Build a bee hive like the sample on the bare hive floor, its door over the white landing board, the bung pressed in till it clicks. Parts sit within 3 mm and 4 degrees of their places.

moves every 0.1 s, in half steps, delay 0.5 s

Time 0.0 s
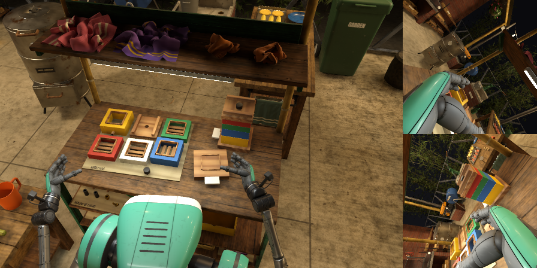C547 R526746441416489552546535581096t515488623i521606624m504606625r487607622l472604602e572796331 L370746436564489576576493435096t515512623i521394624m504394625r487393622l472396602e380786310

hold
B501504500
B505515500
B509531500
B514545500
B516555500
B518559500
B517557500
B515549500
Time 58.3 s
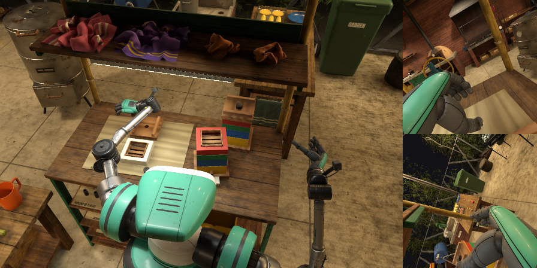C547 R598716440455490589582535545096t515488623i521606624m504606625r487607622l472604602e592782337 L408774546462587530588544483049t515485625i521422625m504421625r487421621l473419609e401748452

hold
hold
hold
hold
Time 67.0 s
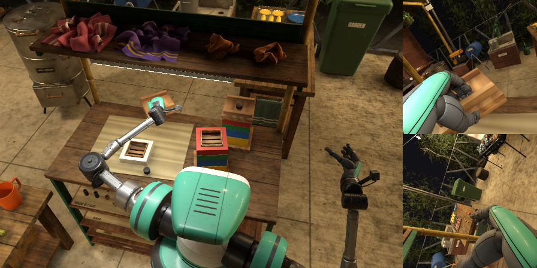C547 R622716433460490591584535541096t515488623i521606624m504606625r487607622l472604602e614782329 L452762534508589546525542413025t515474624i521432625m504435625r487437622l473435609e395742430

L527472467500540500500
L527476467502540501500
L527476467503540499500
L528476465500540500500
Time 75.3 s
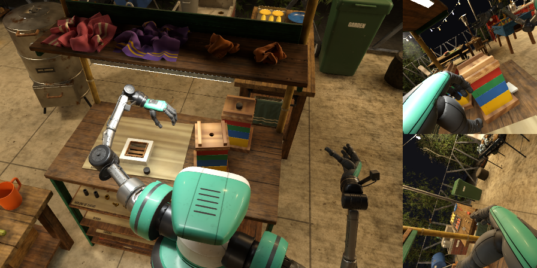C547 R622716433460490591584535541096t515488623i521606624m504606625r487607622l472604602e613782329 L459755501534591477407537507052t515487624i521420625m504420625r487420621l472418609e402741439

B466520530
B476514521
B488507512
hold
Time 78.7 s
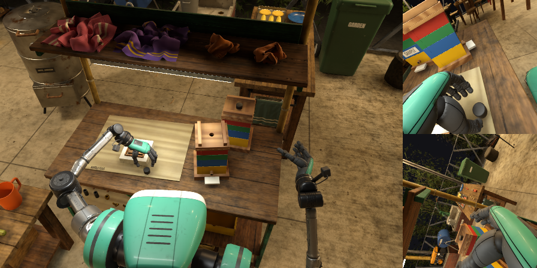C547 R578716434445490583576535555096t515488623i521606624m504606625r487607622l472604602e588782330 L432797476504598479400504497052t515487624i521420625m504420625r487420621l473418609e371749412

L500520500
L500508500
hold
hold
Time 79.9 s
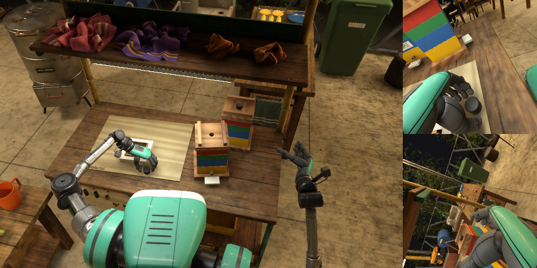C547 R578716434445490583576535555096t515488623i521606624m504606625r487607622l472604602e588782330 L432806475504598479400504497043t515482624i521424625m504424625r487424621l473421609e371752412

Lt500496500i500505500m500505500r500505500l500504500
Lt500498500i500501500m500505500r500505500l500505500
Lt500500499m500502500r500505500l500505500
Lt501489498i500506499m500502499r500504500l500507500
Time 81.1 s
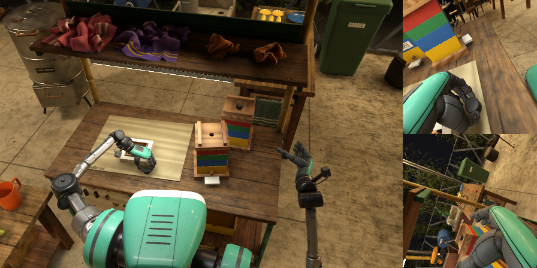C547 R578716434445490583576535555096t515488623i521606624m504606625r487607622l472604602e588782330 L432806475504598479400504497024t515473624i521434626m503435625r487440621l472438609e371752412

L500474500i499513496
Li499514496m501507497
Lt502478493
hold
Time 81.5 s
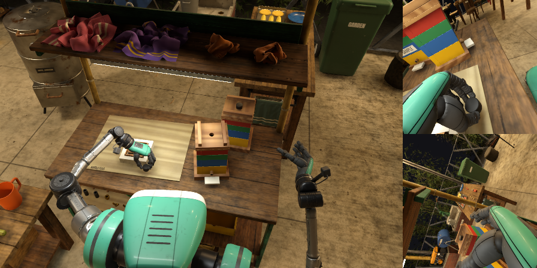C547 R578716434445490583576535555096t515488623i521606624m504606625r487607622l472604602e588782330 L432799475504598479400504497024t515473624i522434626m504435625r487441621l472439610e371750412

Lt502477492
L501498498i499515495m500508497
L506490500497498501500t502477492i499516495
L516480504494494500500t502476492
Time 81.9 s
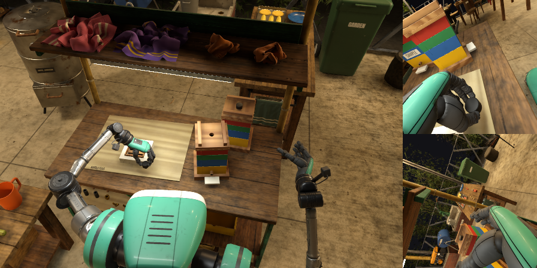C547 R578716434445490583576535555096t515488623i521606624m504606625r487607622l472604602e588782330 L432794475504598479400504496024t515473624i521434626m504435625r487441621l472439610e371749412

L531462507487488500500
L548444509482482498500e524482522
L562428512478476496500
L568420512476472496500
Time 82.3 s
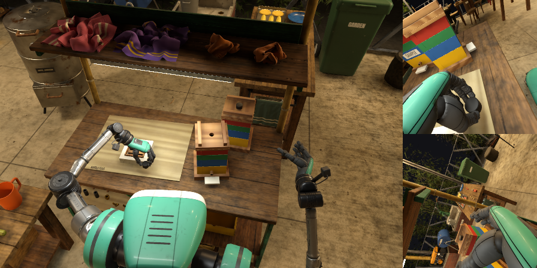C547 R578716434445490583576535555096t515488623i521606624m504606625r487607622l472604602e588782330 L432794475504598479400503496024t515473624i521434626m504435625r487441621l472439610e371749412

L572420512477472494500
L572418512479472494500
L574420512483472494500
L574418512487470495500
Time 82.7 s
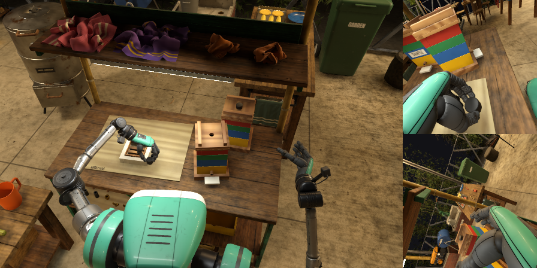C547 R578716434445490583576535555096t515488623i521606624m504606625r487607622l472604602e588782330 L439785476507595470401503486024t515473624i521434626m503435625r487441621l472439610e374747415

L577420511491470495500e525466513
L579422510495470496500
L582424509498470499500
L582426509501470503500
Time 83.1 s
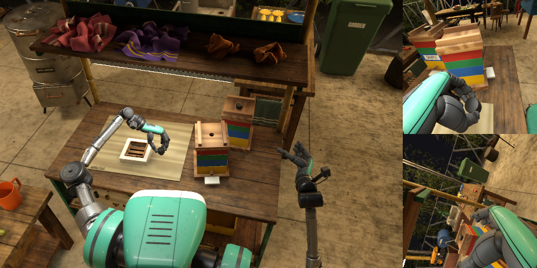C547 R578716434445490583576535555096t515488623i521606624m504606625r487607622l472604602e588782330 L456767478519589458407503464024t515473624i521434626m503435625r487441621l472439609e382742421

L586430510507470505500
L590434510510470508500
L595440507511470510500
L600452507512470513500e570442506
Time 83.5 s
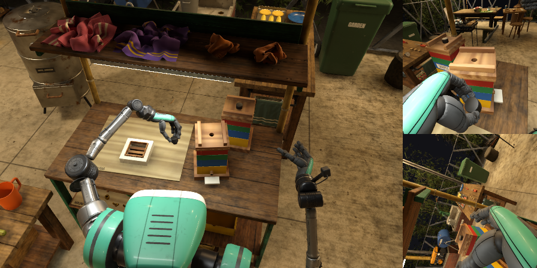C547 R578716434445490583576535555096t515488623i521606624m504606625r487607622l472604602e588782330 L470753481529587459415503447024t515473624i521434626m503435625r487441621l472439610e387737423

L601484509513470516500
L595518509514470520500
L568550506514472520500
L540566502513476517500
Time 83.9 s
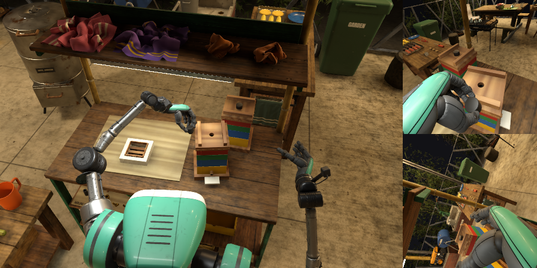C547 R578716434445490583576535555096t515488623i521606624m504606625r487607622l472604602e588782330 L491738483532590472430503429024t515473624i521434626m503435625r487441621l472439610e399726427

L513560500510482514500
L503540499505488508500
L500518500502494505500
hold
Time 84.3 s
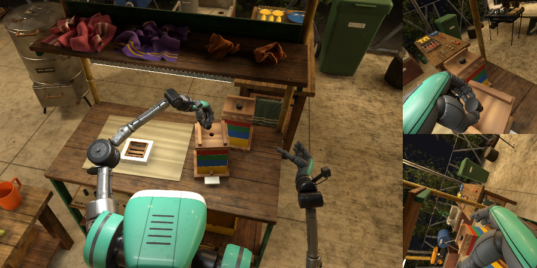C547 R578716434445490583576535555096t515488623i521606624m504606625r487607622l472604602e588782330 L507738485527595485443503418024t515473624i521434626m503435625r487441621l472439610e410720428

hold
hold
hold
L497500501
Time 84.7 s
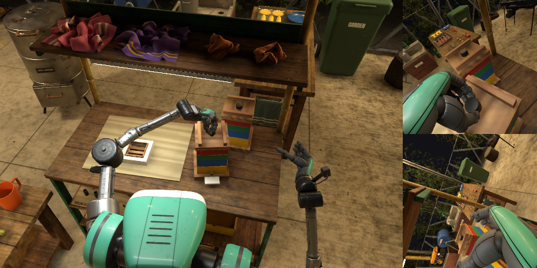C547 R578716434445490583576535555096t515488623i521606624m504606625r487607622l472604602e588782330 L510748486520598493453504412024t515473624i521434626m503435625r487441621l472439610e414719428

L498500506502500501500
L499500508504500501500
L499498508e503490497
Le503494499
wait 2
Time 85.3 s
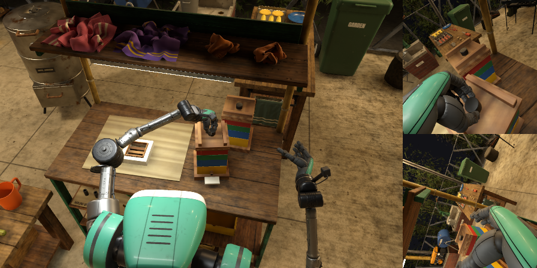C547 R578716434445490583576535555096t515488623i521606624m504606625r487607622l472604602e588782330 L510749486519598494453504412024t515473624i521434626m503435625r487441621l472439610e414719428

hold
L500500500504500501500
L500500500
L500504500504500501500
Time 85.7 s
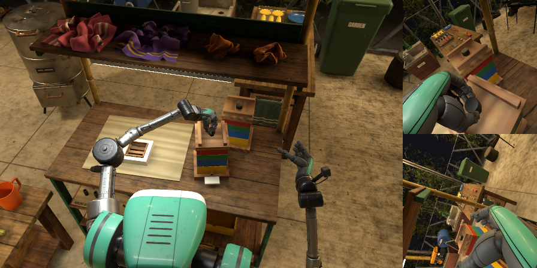C547 R578716434445490583576535555096t515488623i521606624m504606625r487607622l472604602e588782330 L510748488519598495453505412024t515473624i521434626m503435625r487441621l472439610e415718428

L500506500
L500510500
L500508500
L500506500
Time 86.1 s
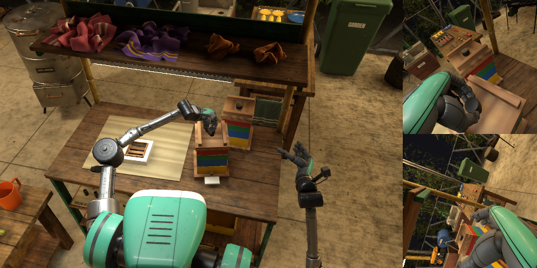C547 R578716434445490583576535555096t515488623i521606624m504606625r487607622l472604602e588782330 L510749488518598496453505412024t515473624i521434626m503435625r487441621l472439610e415718428

L500506500
hold
hold
hold
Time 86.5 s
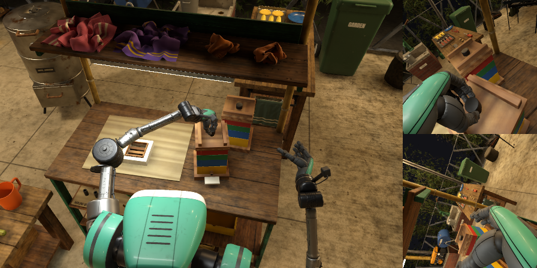C547 R578716434445490583576535555096t515488623i521606624m504606625r487607622l472604602e588782330 L510750488518598497453506412024t515473624i521434626m503435625r487441621l472439610e415719428

L499506502t503474491i499518494m501509496
L499510502
L499516502
L500522500501500503500
